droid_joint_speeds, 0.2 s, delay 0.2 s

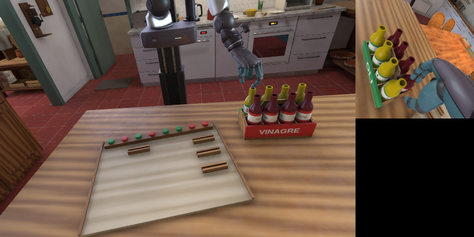R joints -47 45 -5 109 -12 -11 15, 435 363 217, 0 1 -100, 75 66 1, 38, tips 15 20 124, 24 74 125, 6 74 125, -10 40 65, -21 39 59. Torso joints 893. Base. Camera 1122 165 559, -81 -11 -58, -5 99 -12

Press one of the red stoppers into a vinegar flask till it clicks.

[0.30, 0.38, -0.06, 0.16, -0.12, -0.58, -0.10, 0.60, 0.000, 0.000, 0.000, 0.000, 0.000, 0.000, 0.000, 0.000, 0.000, 0.000, 0.000, 0.000, 0.000, 0.000, 0.000, 0.000, 0.000, 0.000, 0.00]
